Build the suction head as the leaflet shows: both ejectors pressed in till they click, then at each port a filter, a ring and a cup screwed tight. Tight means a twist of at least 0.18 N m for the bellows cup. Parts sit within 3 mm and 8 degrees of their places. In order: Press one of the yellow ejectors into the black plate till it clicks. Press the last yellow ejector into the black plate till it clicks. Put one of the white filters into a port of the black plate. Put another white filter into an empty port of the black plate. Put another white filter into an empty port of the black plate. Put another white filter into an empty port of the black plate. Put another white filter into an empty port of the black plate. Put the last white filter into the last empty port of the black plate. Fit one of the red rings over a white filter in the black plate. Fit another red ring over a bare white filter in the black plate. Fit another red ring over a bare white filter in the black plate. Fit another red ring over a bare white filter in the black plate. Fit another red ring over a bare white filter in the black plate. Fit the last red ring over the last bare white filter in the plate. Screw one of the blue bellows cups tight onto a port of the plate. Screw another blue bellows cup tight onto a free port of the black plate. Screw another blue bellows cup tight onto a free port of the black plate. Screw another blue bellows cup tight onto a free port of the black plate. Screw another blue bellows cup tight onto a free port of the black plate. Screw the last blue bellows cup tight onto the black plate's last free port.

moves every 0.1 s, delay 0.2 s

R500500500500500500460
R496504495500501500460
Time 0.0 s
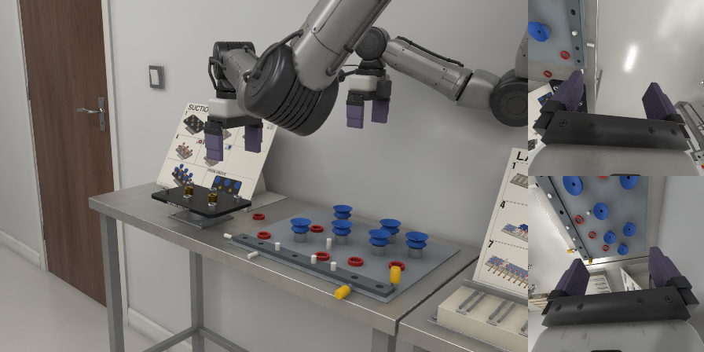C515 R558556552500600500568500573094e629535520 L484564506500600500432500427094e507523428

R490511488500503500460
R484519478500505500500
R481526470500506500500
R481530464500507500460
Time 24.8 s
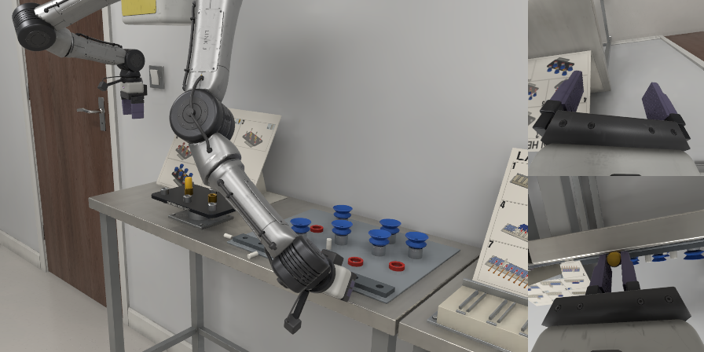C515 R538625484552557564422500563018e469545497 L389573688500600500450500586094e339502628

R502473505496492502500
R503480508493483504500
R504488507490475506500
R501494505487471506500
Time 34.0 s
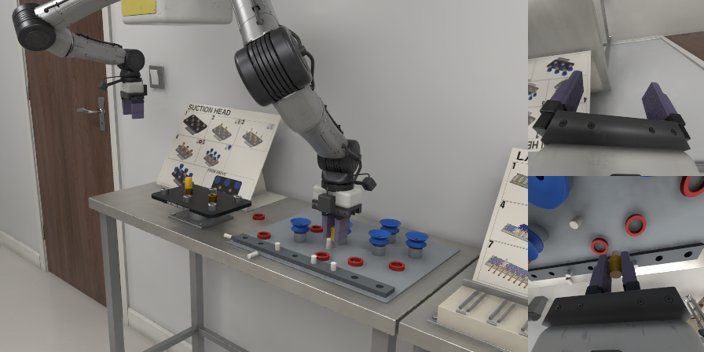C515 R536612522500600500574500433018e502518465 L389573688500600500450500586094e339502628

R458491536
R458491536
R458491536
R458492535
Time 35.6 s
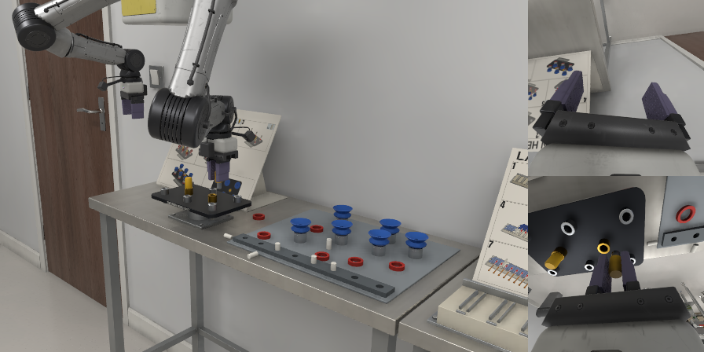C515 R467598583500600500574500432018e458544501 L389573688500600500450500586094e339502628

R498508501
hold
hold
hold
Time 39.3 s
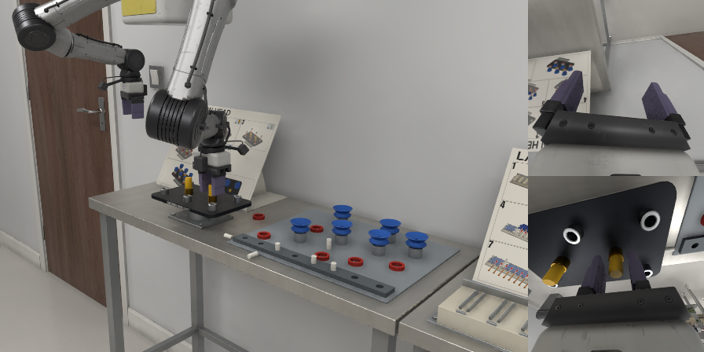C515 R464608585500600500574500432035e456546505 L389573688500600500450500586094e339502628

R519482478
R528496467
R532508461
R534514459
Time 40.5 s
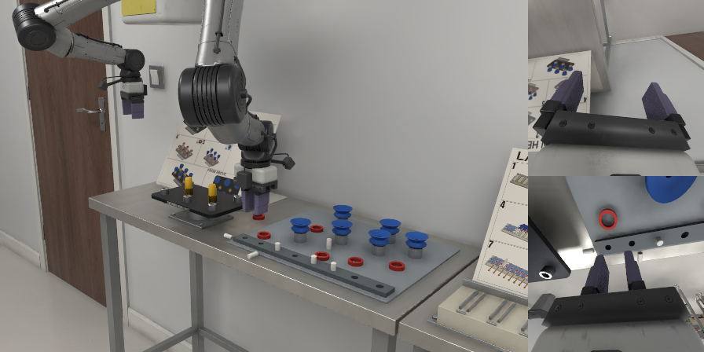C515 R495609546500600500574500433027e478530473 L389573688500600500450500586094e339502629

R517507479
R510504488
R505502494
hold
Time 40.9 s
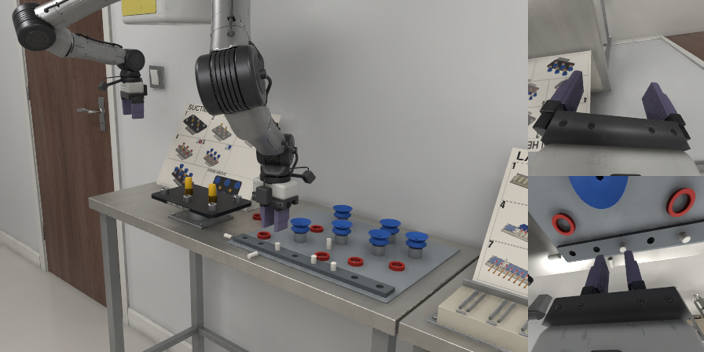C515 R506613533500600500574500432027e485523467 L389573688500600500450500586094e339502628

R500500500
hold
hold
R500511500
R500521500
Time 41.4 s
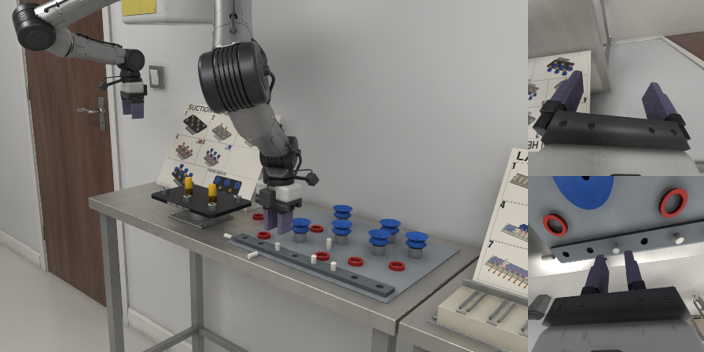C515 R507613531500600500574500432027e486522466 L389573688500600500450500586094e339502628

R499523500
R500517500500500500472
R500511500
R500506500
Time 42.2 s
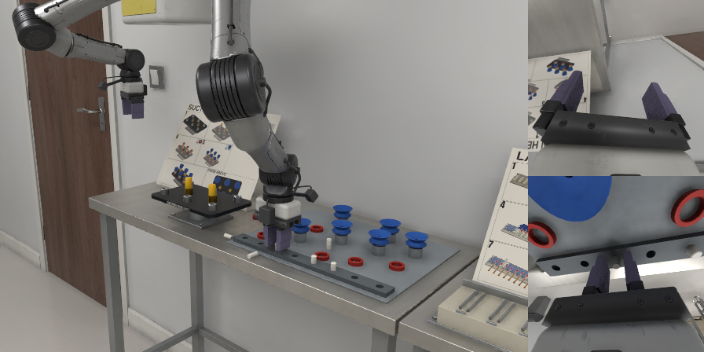C515 R507623531500600500574500432020e485527470 L389573688500600500450500586094e339502628

hold
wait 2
R500495500
R500489500
R500486499
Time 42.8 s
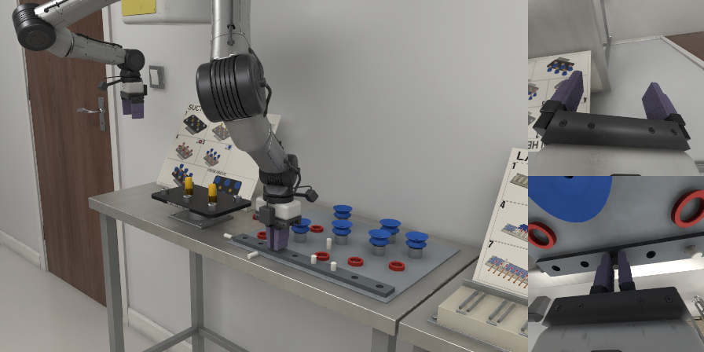C515 R507623531500600500574500432010e485527470 L389573688500600500450500586094e339502628

R500484500
R499478501
R497472505
R489468514
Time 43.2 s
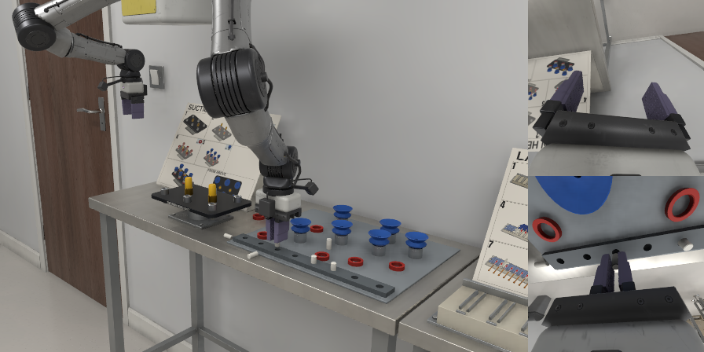C515 R507618531500600500574500432010e485525468 L389573688500600500450500586094e339502628

R481469526
R473477536
R469486541
R467491544
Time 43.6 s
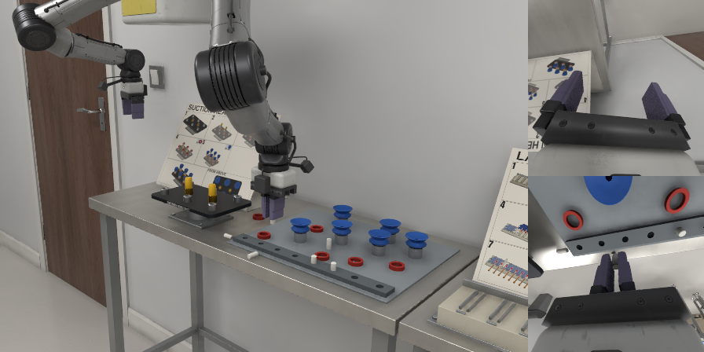C515 R503605537500600500574500432010e484523466 L389573688500600500450500586094e339502628

R468491544
R468491544
R468491544
R467492544
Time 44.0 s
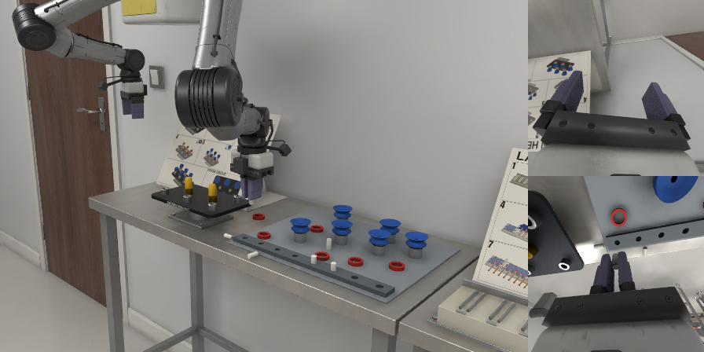C515 R490600555500600500574500432010e474533477 L389573688500600500450500586094e339502628

R467492543e478518539
R468491543e479516539
R468491543e478514541
R468491543
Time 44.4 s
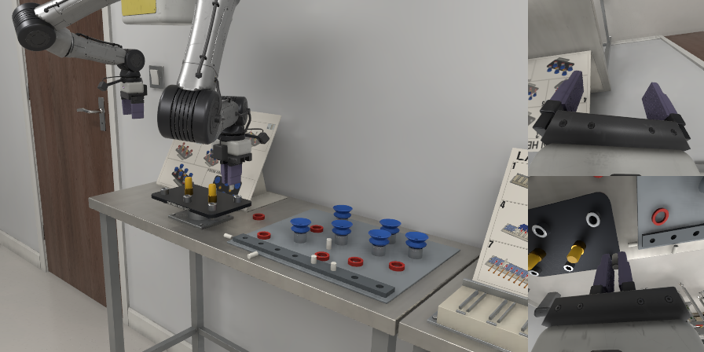C515 R476596574500600500574500432010e463542493 L389573688500600500450500586094e339502628

R468491543
R468491543
R468492544
R468494543
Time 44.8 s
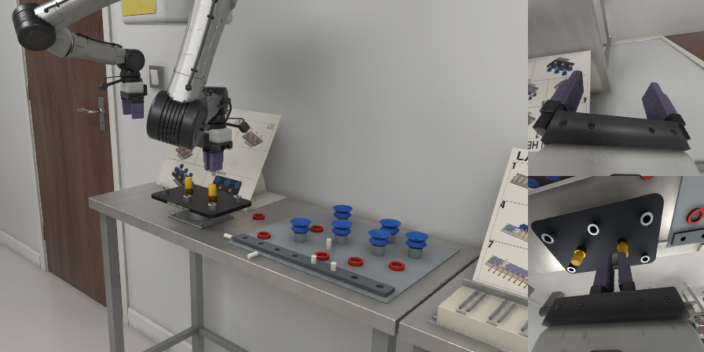C515 R463593592500600500574500432010e454547511 L389573688500600500450500586094e339502628

R469499542
R474513535
R480527526e499500526
R489530513
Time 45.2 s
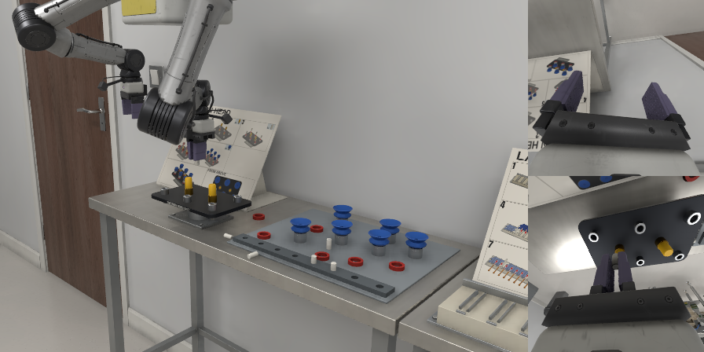C515 R450591611500600500574500432010e446547529 L389573688500600500450500586094e339502628

R496525505
R500516500
R501509499
hold
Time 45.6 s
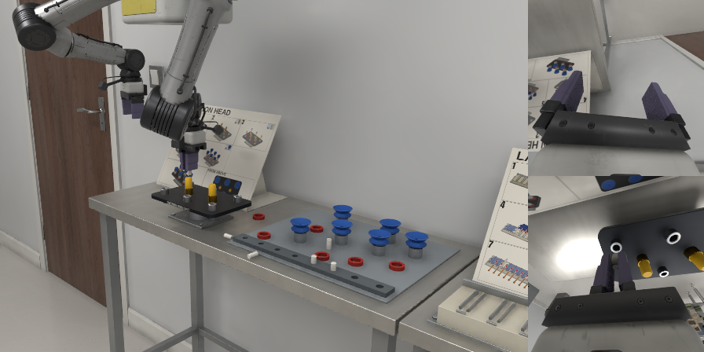C515 R445601618500600500574500432010e446548537 L389573688500600500450500586094e339502628

hold
R500500500
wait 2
R500502500
R500505500
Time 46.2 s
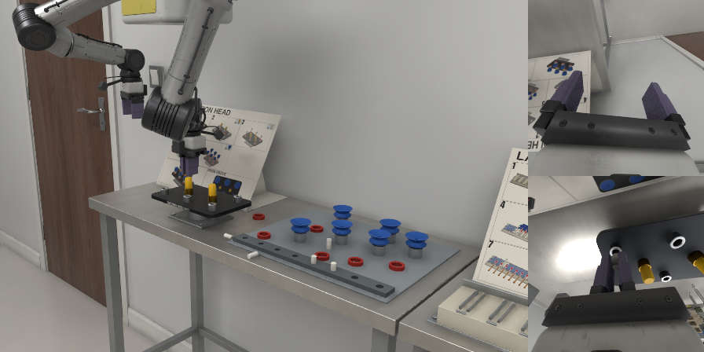C515 R445604618500600500574500432010e446548537 L389573688500600500450500586094e339502628

R500506500
R500506500
R500506500
R500506500
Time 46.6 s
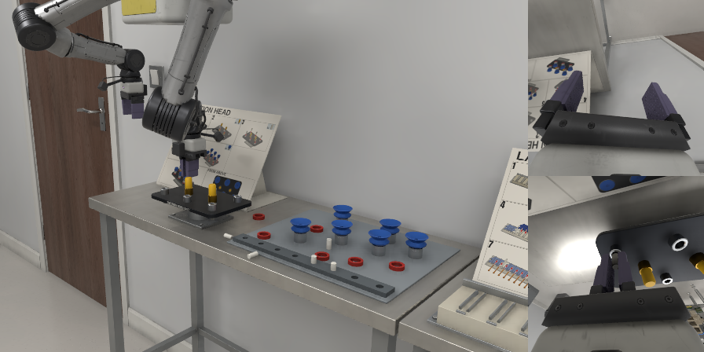C515 R445606618500600500574500432010e447548537 L389573688500600500450500586094e339502628

R500506500
R500506500
R500505500
R500504500500500500517
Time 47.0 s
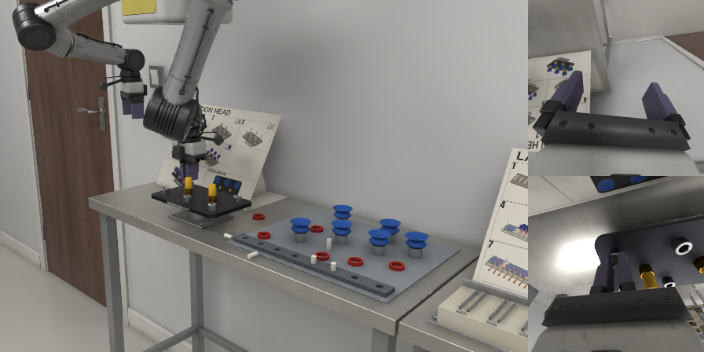C515 R445608618500600500574500432010e447548537 L389573688500600500450500586094e339502628

R500503500
hold
hold
hold
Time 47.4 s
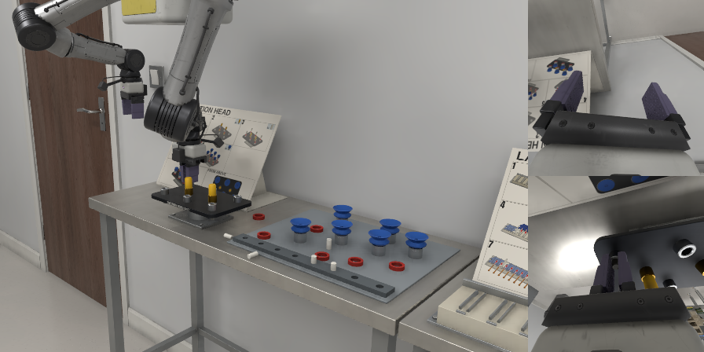C515 R445610618500600500574500432015e447548538 L389573688500600500450500586094e339502628

hold
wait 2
R505490496
R512482490
R525487479
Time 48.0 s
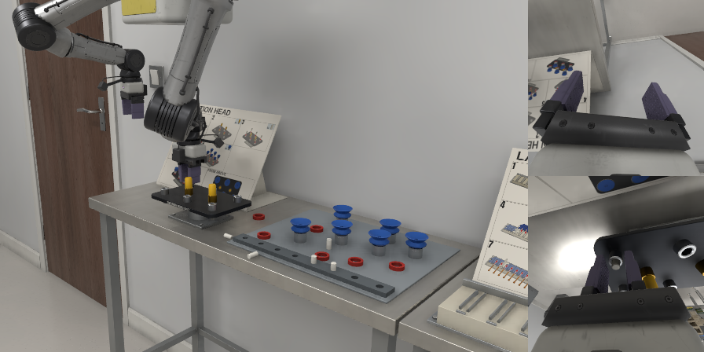C515 R445610618500600500574500432027e448548538 L389573688500600500450500586094e339502628

R536497470
R543501464
R543501464e526503466
R543501465
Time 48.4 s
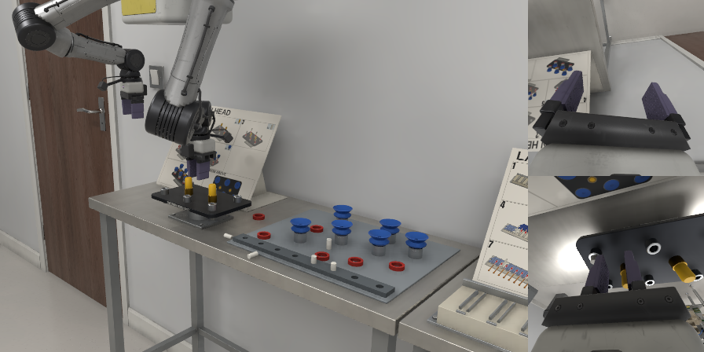C515 R454605610500600500574500432027e451549529 L389573688500600500450500586094e339502629

R543502465
R542502465
R542501465
R543501465
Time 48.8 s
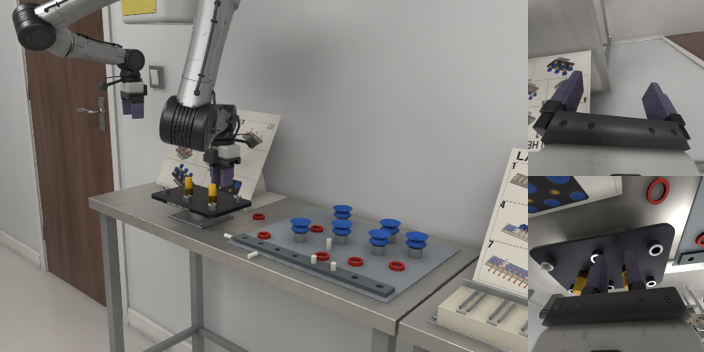C515 R472605595500600500574500432027e461550514 L389573688500600500450500586094e339502628

R543501465
R542501465
R542501465
R542501465
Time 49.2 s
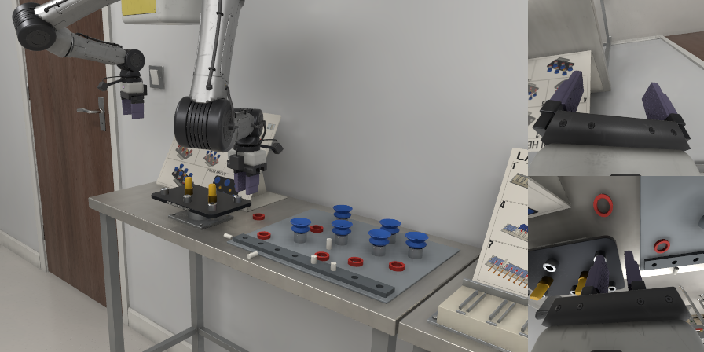C515 R490606580500600500574500432027e471547501 L389573688500600500450500586094e339502629

R543501465
R543502465
R543502465
R542501465
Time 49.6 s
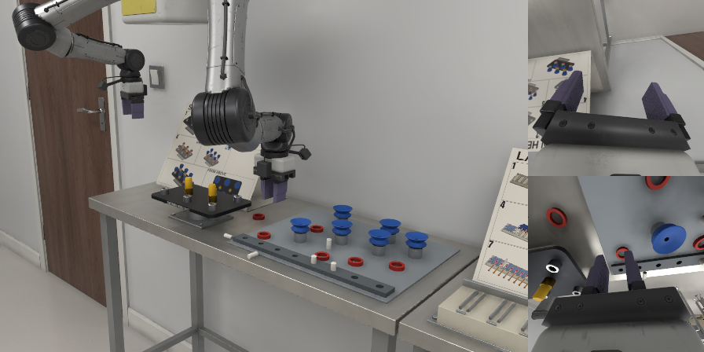C515 R507606564500600500574500433027e481541489 L389573688500600500450500586094e339502628

R542500466
R541501467
R538503469
R527508477
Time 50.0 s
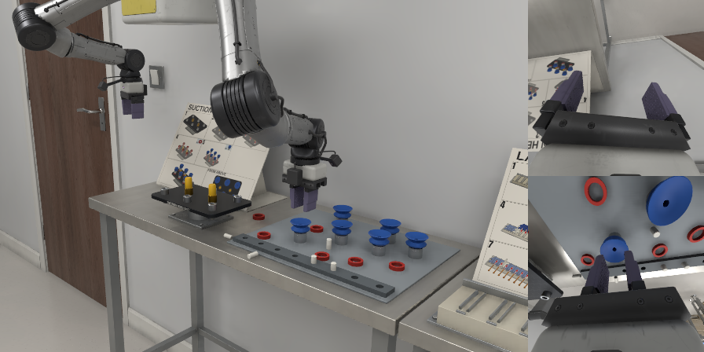C515 R525607549500600500574500432027e492534479 L389573688500600500450500586094e339502628

R515513487
R505513495
R501508499
R500503500
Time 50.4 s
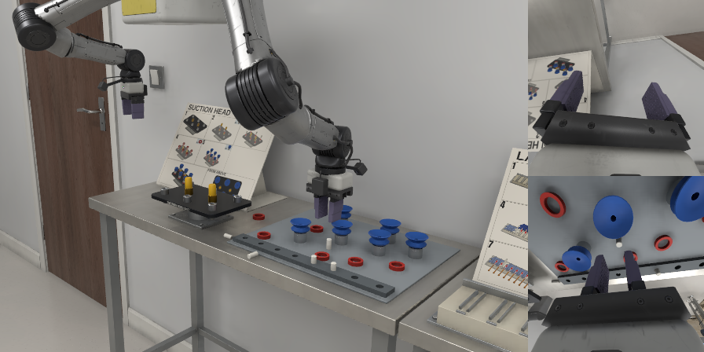C515 R537610539500600500574500432027e497530476 L389573688500600500450500586094e339502628

hold
hold
R501512499
R501523499
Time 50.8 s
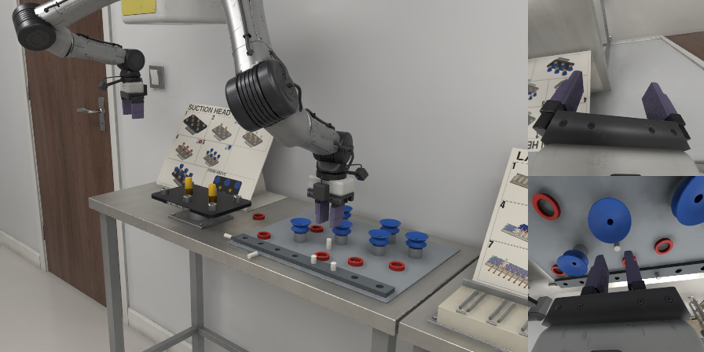C515 R537612539500600500574500432027e497531476 L389573688500600500450500586094e339502628

R500526500
R500521499500500500472
R500514499
R500507500
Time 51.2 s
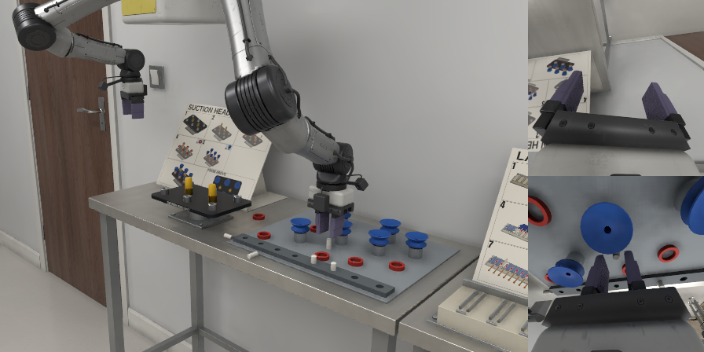C515 R537619539500600500574500432027e497534479 L389573688500600500450500586094e339502628

hold
hold
R501500500
hold
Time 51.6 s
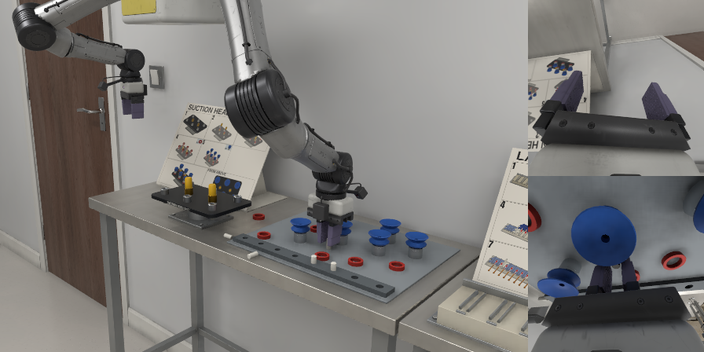C515 R537623538500600500574500432013e497535481 L389573688500600500450500586094e339502628

hold
hold
R500487500
R498473500
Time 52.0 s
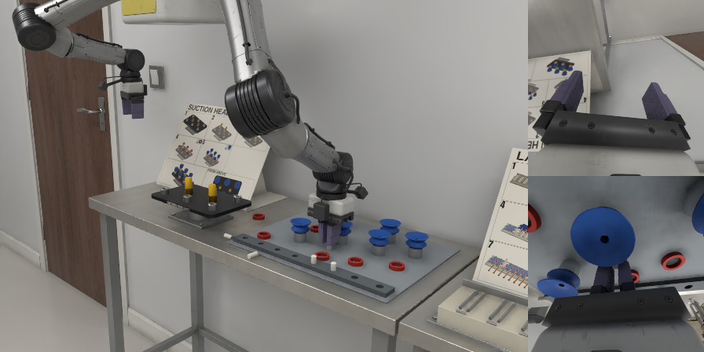C515 R537623538500600500574500432010e497535481 L389573688500600500450500586094e339502628

R492463500
R482462502
R467473504
R454487505
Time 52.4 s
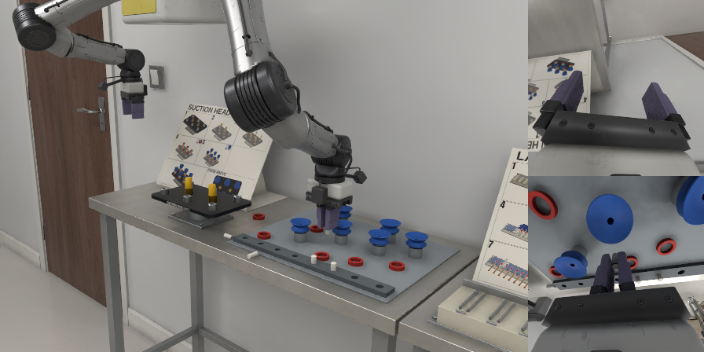C515 R535612539500600500574500432010e497531477 L389573688500600500450500586094e339502628

R446495506
R445497507
R446497508
R447497510
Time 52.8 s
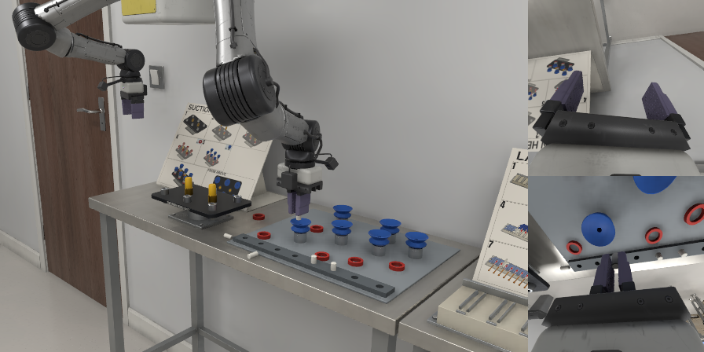C515 R516606541500600500574500432010e488528472 L389573688500600500450500586094e339502628

R448497514
R449497517
R450497521
R452497525
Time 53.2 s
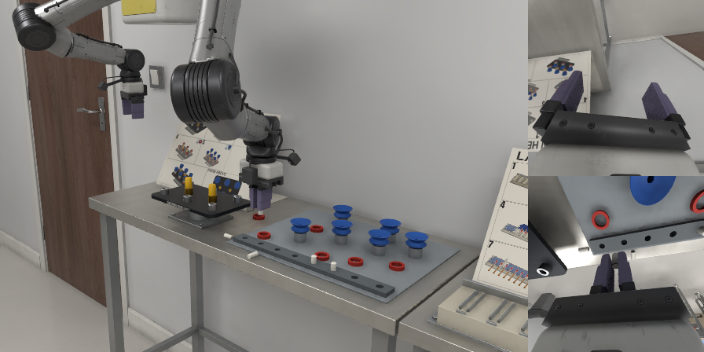C515 R494604547500600500574500432010e474529473 L389573688500600500450500586094e339502628

R455496529e469511521
R457496531e471511524
R459496533e470510527
R459496536e470509530
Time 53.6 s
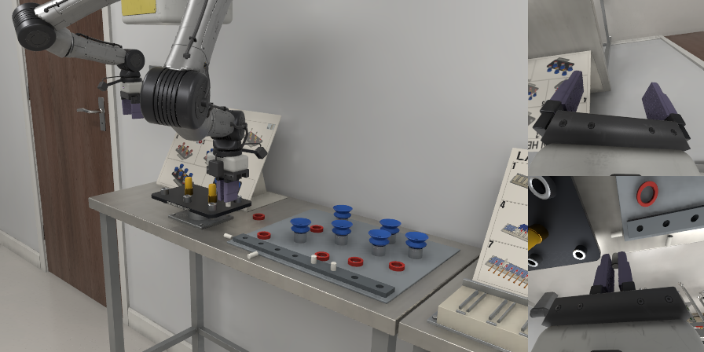C515 R475603558500600500574500432010e460533480 L389573688500600500450500586094e339502628

R460497537
R461496537
R461496536
R461496536
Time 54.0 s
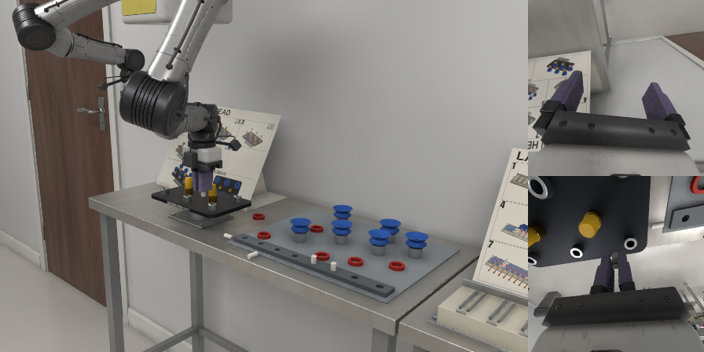C515 R458602573500600500574500432010e448537493 L389573688500600500450500586094e339502628

R461496537
R461496537
R463496535e481500534
R467498531e485500531
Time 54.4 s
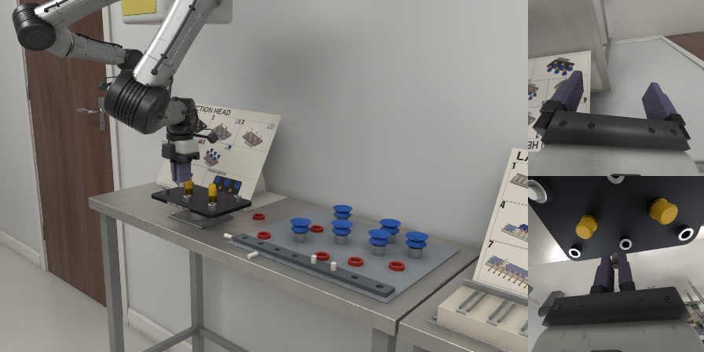C515 R442600589500600500574500432010e436538507 L389573688500600500450500586094e339502628

R478505522e492501522
R488512511
R496512503
R500508500
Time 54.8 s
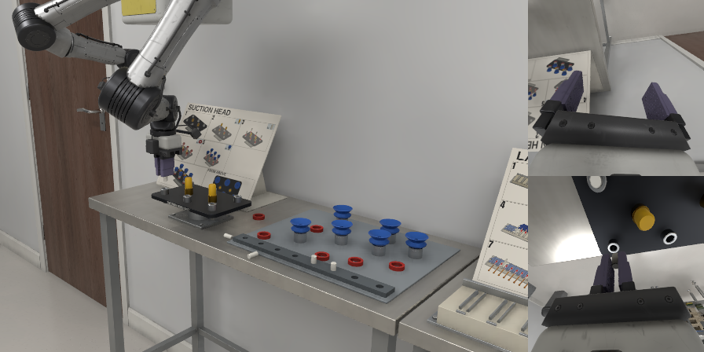C515 R430601601500600500574500432010e430538520 L389573688500600500450500586094e339502628

hold
R500501500
hold
hold
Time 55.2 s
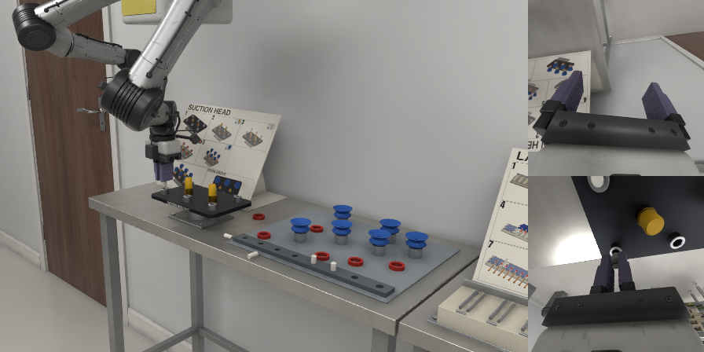C515 R429604601500600500574500432010e431538522 L389573688500600500450500586094e339502628

R500500500
R500503500
R500505499
R500506499
R500506499
R500506500
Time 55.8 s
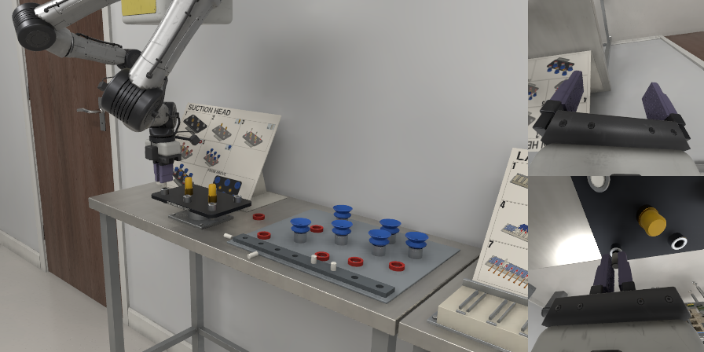C515 R429605601500600500574500432010e431539522 L389573688500600500450500586094e339502628

R500505501
R500506500
R500506500
R500506500
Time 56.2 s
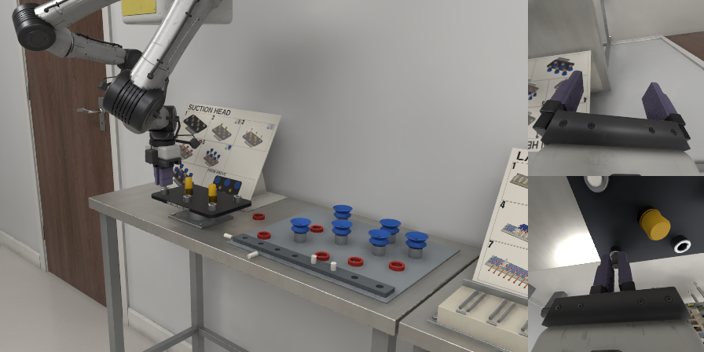C515 R429607601500600500574500432010e431539522 L389573688500600500450500586094e339502628

R500504500500500500518
hold
hold
hold
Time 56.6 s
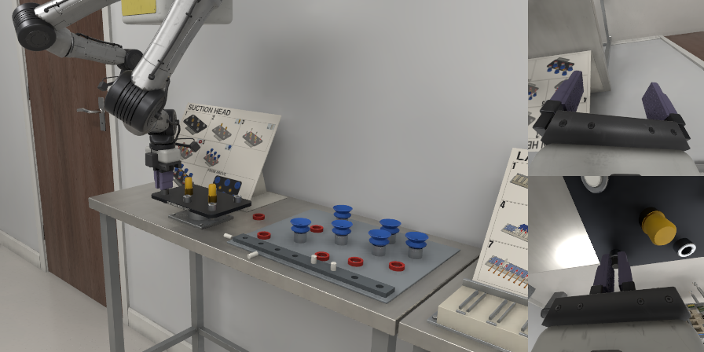C515 R429609601500600500574500432010e432539523 L389573688500600500450500586094e339502628

hold
hold
hold
hold
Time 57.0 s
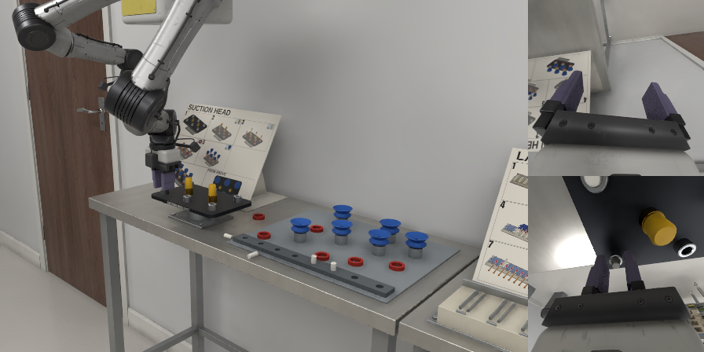C515 R429610601500600500574500432028e432539523 L389573688500600500450500586094e339502628

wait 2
R502488499
R506477495
R518480484
R531490472
R540499465e522503466
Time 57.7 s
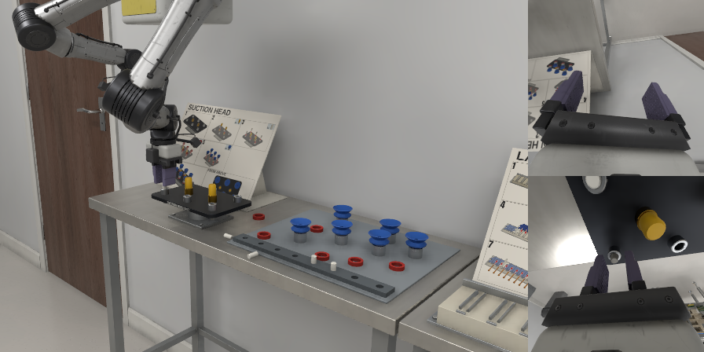C515 R430605600500600500574501432028e431539521 L389573688500600500450500586094e339502628

R541504465
R541506465
R541505465
R540505465
